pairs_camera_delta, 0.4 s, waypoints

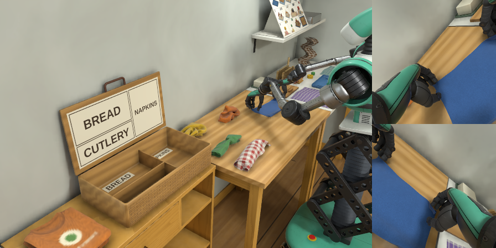R 579 -166 2215, -1 89 46, -78 -30 55, 30, tips 15 24 124, 21 69 125, 4 68 125, -12 68 122, -28 71 109. L 411 -99 2090, 0 88 47, 56 39 -73, 28, tips 15 -25 124, 21 -68 126, 4 -68 126, -13 -68 122, -28 -71 109. Base. Camera 1712, 0 -89 -46

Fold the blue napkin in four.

R: position x=-26 y=-14 z=+23 grip=+1 thumb thumb_x=+0 thumb_y=+0 thumb_z=+0 index index_x=+0 index_y=+0 index_z=+0 middle middle_x=+0 middle_y=+1 middle_z=+0 ring ring_x=+0 ring_y=+1 ring_z=+0 little little_x=+0 little_y=+0 little_z=+0 | L: position x=-17 y=-13 z=+14 grip=+2 thumb thumb_x=+0 thumb_y=+0 thumb_z=+0 index index_x=+0 index_y=-1 index_z=+0 middle middle_x=+0 middle_y=-1 middle_z=+0 ring ring_x=+0 ring_y=-2 ring_z=+0 little little_x=+0 little_y=-1 little_z=+0 | base forward=+0 left=+0 turn_left=+0.0
